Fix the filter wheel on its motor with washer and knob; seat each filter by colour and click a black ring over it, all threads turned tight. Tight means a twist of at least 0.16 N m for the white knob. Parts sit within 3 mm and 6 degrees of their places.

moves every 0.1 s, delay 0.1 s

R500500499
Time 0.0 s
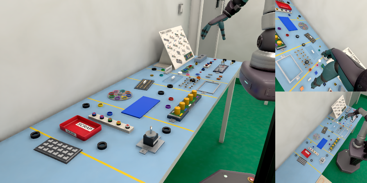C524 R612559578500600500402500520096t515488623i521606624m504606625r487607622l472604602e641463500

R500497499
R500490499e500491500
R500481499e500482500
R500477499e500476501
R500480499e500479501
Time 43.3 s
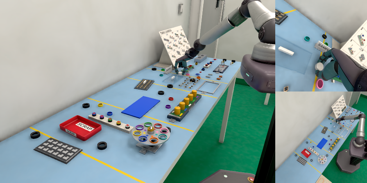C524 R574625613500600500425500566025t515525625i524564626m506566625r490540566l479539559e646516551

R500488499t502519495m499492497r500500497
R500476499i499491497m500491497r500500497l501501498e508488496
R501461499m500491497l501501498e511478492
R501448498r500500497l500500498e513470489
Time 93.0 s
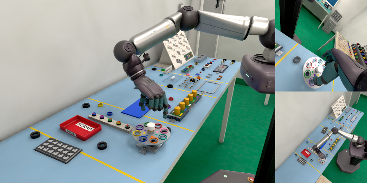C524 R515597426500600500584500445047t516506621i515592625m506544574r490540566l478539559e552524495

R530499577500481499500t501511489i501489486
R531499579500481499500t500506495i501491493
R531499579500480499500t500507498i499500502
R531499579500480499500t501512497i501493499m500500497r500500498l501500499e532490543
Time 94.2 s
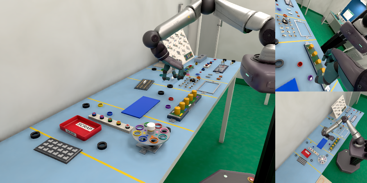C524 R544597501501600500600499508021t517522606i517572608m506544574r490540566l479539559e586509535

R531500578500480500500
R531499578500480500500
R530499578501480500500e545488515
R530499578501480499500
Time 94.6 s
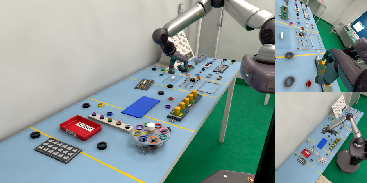C524 R555597527501600500595499530022t517521606i517572608m506544574r490540566l479539559e600503540

R530500578501480499500
R530499578501480500500
R531499578501480500500e543492506
R531499578501480500500e542495506
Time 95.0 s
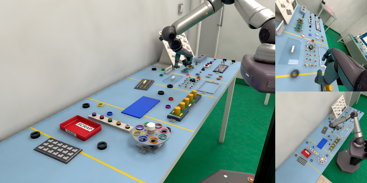C524 R565597553502600500586498551022t517521606i517572608m506544574r490540566l479539559e615499544

R531499578501480500500e540497505
R530499578502480500500e538499504
R530501578502480500500
R529506577502481500500
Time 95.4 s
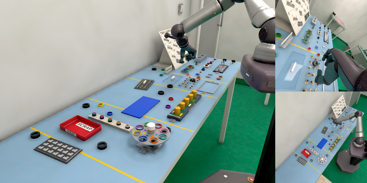C524 R575597579502600501572498569022t517521606i517572608m506544574r490540566l479539559e629498546

R526520570501482501500
R523535560501485501500
R516547541501489501500e508537514
R509549524
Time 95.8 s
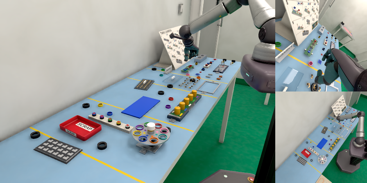C524 R585603603502600502556497583022t517521606i517572608m506544575r490540566l479539559e637502548

R503543510501497501500
R500533503
R499523500
R500516499
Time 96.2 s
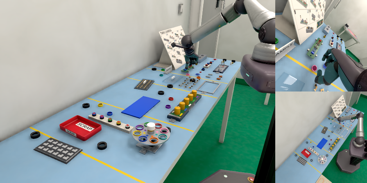C524 R587617609502600502552497586022t517521606i517572608m506544575r490540566l479539559e637513551

R500509499
hold
hold
hold
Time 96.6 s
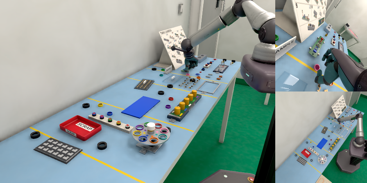C524 R587622609502600503552497586022t517521606i517572608m506544575r490540566l479539559e636515552

hold
hold
R500499498
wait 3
R501509498
R502517498
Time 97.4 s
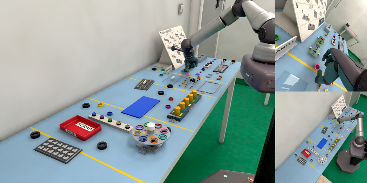C524 R587622609501600503552497586022t517521606i517572608m506544575r490540566l479539559e636515552

R502522498
R501518499
R501512499
hold
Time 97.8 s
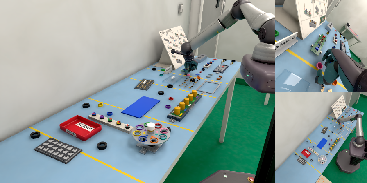C524 R587628609501600503552497586022t517521606i517572608m506544575r490540566l479539559e635519553

R501501499
hold
hold
Rt500505500i500495500
hold
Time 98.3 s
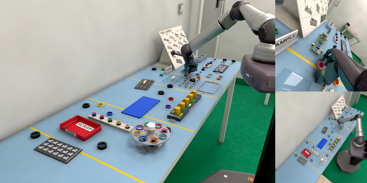C524 R587629609501600503552497586022t517521606i517572608m506544575r490540566l479539559e634520553

Ri500495500
Ri500495500
Rt500501500i500495500
Rt500502500i500495500
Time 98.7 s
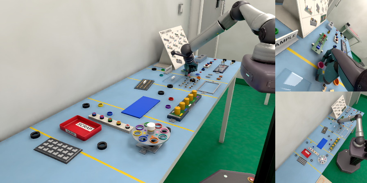C524 R587629609501600503552497586013t517527606i517566608m506544574r490540566l479539559e634520553

Rt501503500i501495500
Rt500501500i500499499
Rt500503499i501497498m500500497r500500498l500500498
Rr500500497
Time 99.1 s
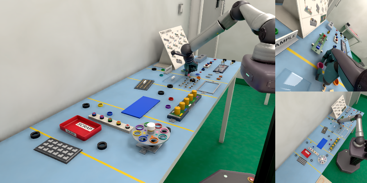C524 R587629609501600503552497586011t517527606i518564608m506544574r490540566l479539559e634520553

R500494499t500504498i501495498m500500497l501500497
R500485499i501494498m500500497r500500497e505494499
R501471499m500500497r500500497l501501498
R501457499m500500497l501501498
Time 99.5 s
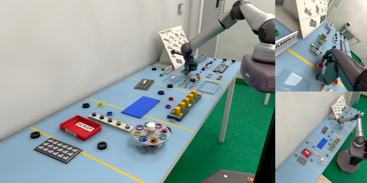C524 R587627609501600503552497586011t518528606i518564608m506544570r490540562l479539556e635519553

R500448497m500500497r500500497l500500498
R498443493m500500497l500500498
R495444480500501500500
R488449461500502500500m500500497r500501498l500501498e503461485
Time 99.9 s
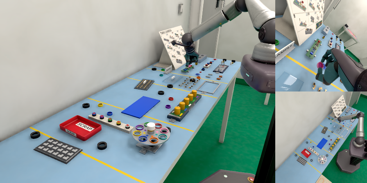C524 R587610607501600503552497585011t518529606i518564608m506544566r490540559l479540554e638509550

R483460442e497467486
R478475429500503499500e489475489
R476488422500503499500m500501498r500501498l500501499e481482491
R475496419499504500500e475489494
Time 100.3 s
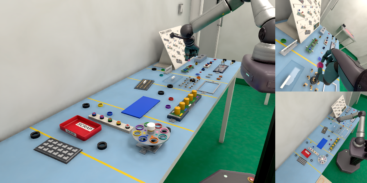C524 R581598590502600504554496584011t518529606i518564608m506544564r490541558l478541552e638497545

R475499418e470493495
R475500418499503500500r499502499e466497496
R475500418500503500500e461500496
R475500418500504500500e457503495
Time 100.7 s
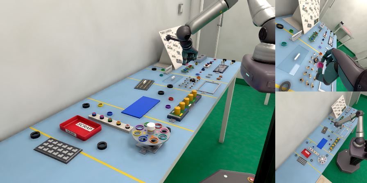C524 R572597563502600503557497582011t518529606i518564608m506545562r490542556l478542551e629494543

R475500418500504500500e453506493
R475500418499504500500e449509491
R475500418499503500500e446511488
R476500418499503500500e443513485
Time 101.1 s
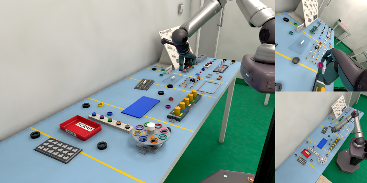C524 R563597537502600503561496580011t518529606i518564608m506545562r490543556l478542551e614495541

R476500419499503499500e441515480
R476499419500503500500e440516476
R475499419500504500500
R476499419e439506457
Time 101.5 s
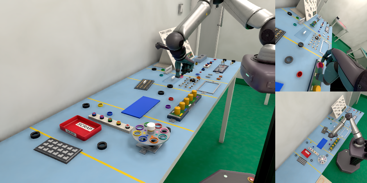C524 R554597510502600503563496577011t518529606i518564608m506545562r490543556l478542551e595499536

R476500419499503500500e441504450
R476500419499503500500e445507447
R476500419499504500500e449514447
R476500419499504500500e454509440
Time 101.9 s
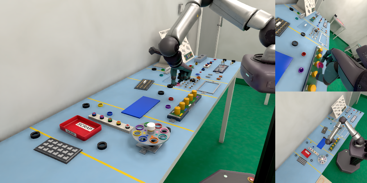C524 R545597483502600503566496575011t518529606i518564608m506545562r490543556l478542551e575502521

R476499419499503500500e458507435
R476499419500503500500e463510434
R476499420500503500500e467515433
R476500420500503500500e474511429
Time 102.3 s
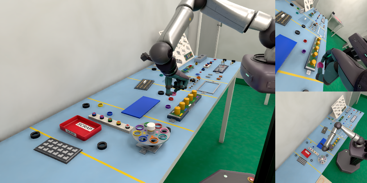C524 R537597457503600503569496572011t518529606i518564608m506545562r490543556l478542551e560505501

R476501421499503501500e478514427
R477504422499503501500
R480510431499503501500
R484519445
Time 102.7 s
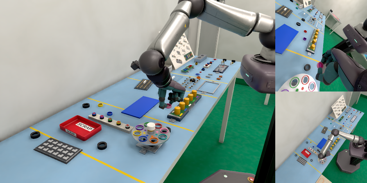C524 R528598430503600503572496570011t518529606i518564608m506545562r490543556l478542551e551510478

R489527463
R495531481500501500500
R498530493
R500525500
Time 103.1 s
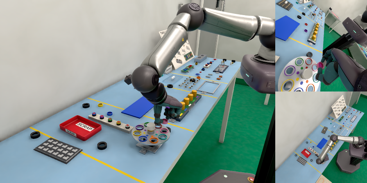C524 R524607418503600503573496568011t518529606i518564608m506545562r490543556l478542551e548520463

R501517501499500501500
R501509501
hold
hold
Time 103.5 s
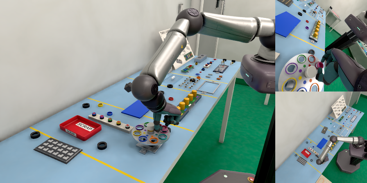C524 R524613418503600502573496568011t518529606i518564608m506545562r490543556l478542551e548524461

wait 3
R502499502
R502499503
hold
hold
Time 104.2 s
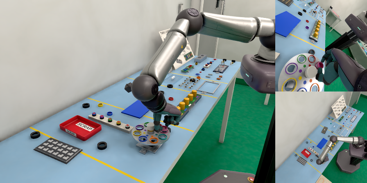C524 R524613418502600502573497568011t518529606i518564608m506545562r490543556l478542551e548524462

hold
hold
R502501500501500501500t500506497i501490495m500500501r500500501
R503502501502500502500t501509496i502487494
R503504501t500510496
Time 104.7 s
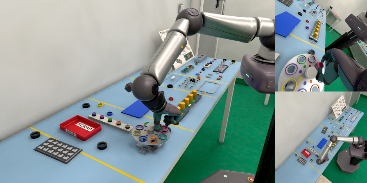C524 R524613418502600503573497568011t518528607i517564608m506545563r490543556l478542551e548524462

R502505501t501511495r500500499
R501508501
R501509501
R501508502500496500500
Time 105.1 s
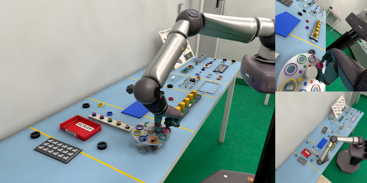C524 R524615419501600504573496568011t518528607i518564608m506545563r490543556l478542551e548525461

R500505504500492500500
R500502504500492500500
R500499504
R501498503
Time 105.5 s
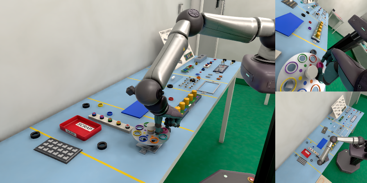C524 R524616419501600504569496572011t518528606i518564608m506545563r490543556l478542551e548525460

hold
hold
R501499501
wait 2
Rt500506498i501493497
Rt501500500i500499500
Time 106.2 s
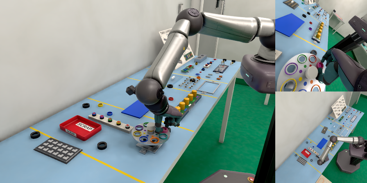C524 R524615420501600504568496574011t517528607i518564609m506545563r490543556l478542551e548524461

Rt500498500i500502500
Rt500495501i500505500
Rt499491500i499510499m500499503r500499502l500499501
Rt499495500i499508499m500499506r500497503l500500503
Rt499498499i499504499m500500506r500498506l500499504
Rm500500506r500499504l501497504
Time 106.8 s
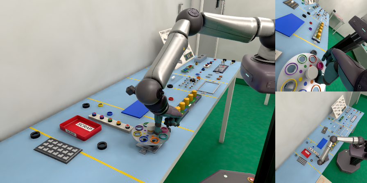C524 R524615420501600504568496573022t517521607i517572608m506544566r490541558l478541552e548524461

R501496501m500500505l501498504
R501490501r500500502l501499504
R501482501m500500502r500500502
R501474500r500500502
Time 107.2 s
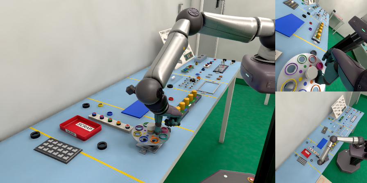C524 R524614420501600504568496573022t516521607i516573608m506544573r490540562l479539558e548523461

R502467506500498500500r500500502
R505462516500494500500r500500502
R508464534500487500500r500500502
R512472553500479500500
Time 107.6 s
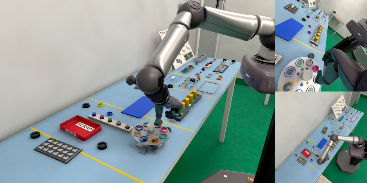C524 R524605421500600504566497575022t516521607i516573608m506544574r490540565l479539559e549517464

R514482568500472500500
R516491577500469499500
R517496580500468499500
R517498580500468499500e530468559
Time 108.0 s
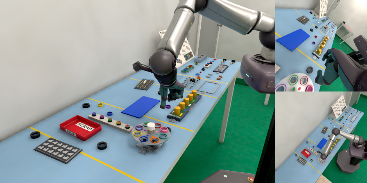C524 R528598440499600504543497590022t516521607i516573608m506544574r490540566l479539559e554504480

R518499580500467499500e536469559
R518499580501467499500e541470557
R518499580501467499500
R517499579501468499500
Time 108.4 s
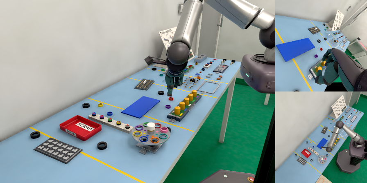C524 R534597467499600503507497600022t516521607i516573608m506544574r490540566l479539559e566493500

R517501579500468500500
R517504579500468500500e564475545
R517514575501470500500e557488543
R515528566501473500500e542506541
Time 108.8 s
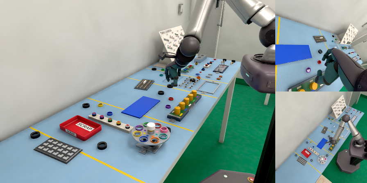C524 R539598493498600503470497595022t516521607i516573608m506544574r490540566l479539559e585483515

R512541550501479500500e521523537
R508547531500486500500e502535531
R505545516e490538523
R502537506e486535515
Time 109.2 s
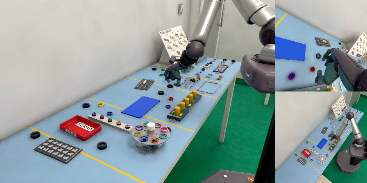C524 R544609512498600503446497584022t516521607i516573608m506544574r490540566l479539559e595487528

R501527502e488528510
R501519500
R500512499
hold
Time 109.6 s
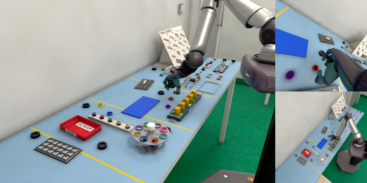C524 R544620513498600503444497583022t516521607i516573608m506544574r490540566l479539559e591497532

R501503500
R501500500
hold
hold
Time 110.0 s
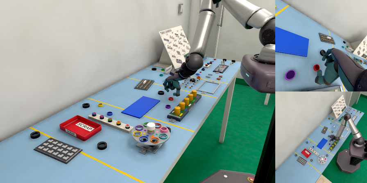C524 R544622513498600503445497583022t516521607i516573608m506544574r490540566l479539559e590499533

hold
hold
R500500499
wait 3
R502509499
R502518499
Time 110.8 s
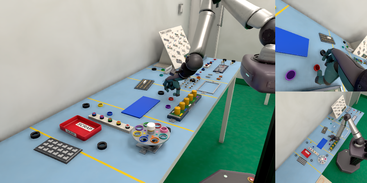C524 R544622513498600503445497583022t516521607i516573608m506544574r490540566l479539559e590499533

R502522499
R502519499
R502512499
hold
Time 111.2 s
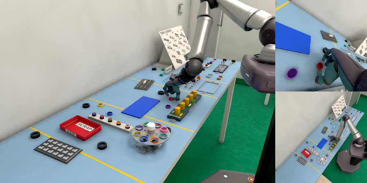C524 R544628513498600503445497583022t516521607i516573608m506544574r490540566l479539559e587505534

hold
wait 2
Rt501505500i501495500
hold
Ri501495500
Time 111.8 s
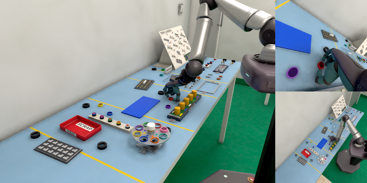C524 R544629513498600503445497583021t517522607i517572608m506544574r490540566l479539559e587506534

Ri500495500
Rt500501500i500495500
Rt500502500i500495500
Rt500503500i500495500
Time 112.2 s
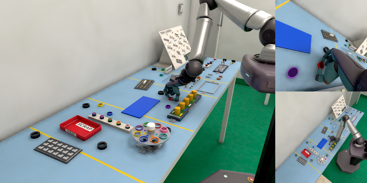C524 R544629513498600503445497583013t517527607i517565608m506544574r490540566l479539559e587506534

Rt500501500i500499500
Rt500501499i500498499r500500499
Rt500504497i501496497m500500497r500500497l500500498
R501494500t500503498i501496498l501500497
R501485500t500505498i501494498m500500497r500500497e507487499
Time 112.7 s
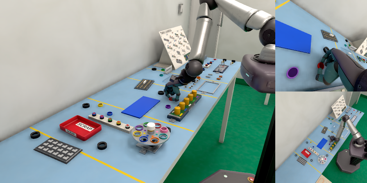C524 R544629513498600503445497583011t517527607i518564608m506544573r490540565l479539559e587506534

R500471500t500503499m500500497r500500497l501501497e513473496
R500458500t500502499i501495498m500500497r500500497e519460491
R500448498t500501499i501496498m500500497r500501498e522450484
R499443493500501500500l500501499e524446478
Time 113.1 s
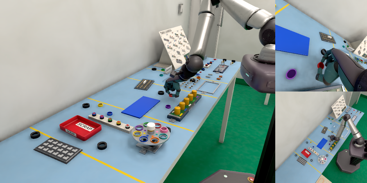C524 R544622513498600503445496583011t517528607i518564608m506544569r490540561l479540555e590499533

R495444479500503500500e514451472
R490449461500507500500e499462466
R484461442500511500500e476479462
R480476428500513499500t500503498i500495498e457499461
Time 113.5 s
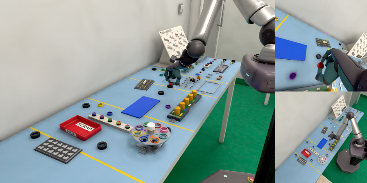C524 R543603508498600503447496585011t518528607i518564608m506544567r490541560l479541554e595483524

R479488421500515499500r500501499e444514459
R478496418500515499500i501494498m500500499l500500499e440523455
R479499418500515500500t500504498i501494497m500501498r500501498l500500498e442527451
R479500418500515500500i501493497m500500497r499501498e446529446
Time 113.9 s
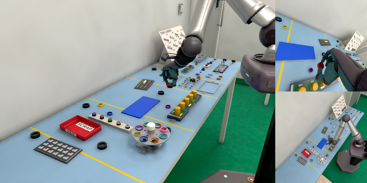C524 R535597483498600503462496592011t518528607i517564608m506544567r490542559l479541554e579484511

R479500418500515500500m500500497r499501498l500501498e452530443
R478500418500516500500m500500498r500501498e457531440
R478501419500516500500
R479504420499515500500
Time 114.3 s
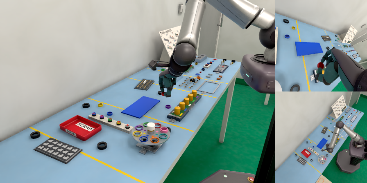C524 R527597456499600504478496598011t518528607i517564608m506544563r490543557l478542551e562494493

R482511429499513500500
R486520444499510500500
R490527463500507500500
R495531481
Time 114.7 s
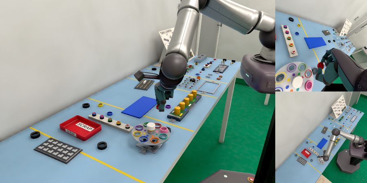C524 R520601432500600504494496600011t518528607i518564608m506545563r490543556l478542551e553505473

R498529493
R500524499t499503498i501494497
R501517501t499502499i501496498m500500501r499500501l500500501
Rm500500502r500499502l501499502
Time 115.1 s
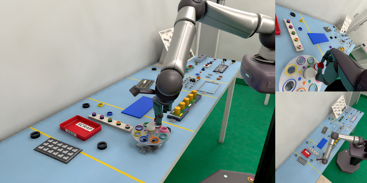C524 R518610427501600504497496600011t518528607i518564608m506545563r490543556l478542551e550513466

R501503501m500500503r500499503
R501500501m500499503l501499502
hold
hold
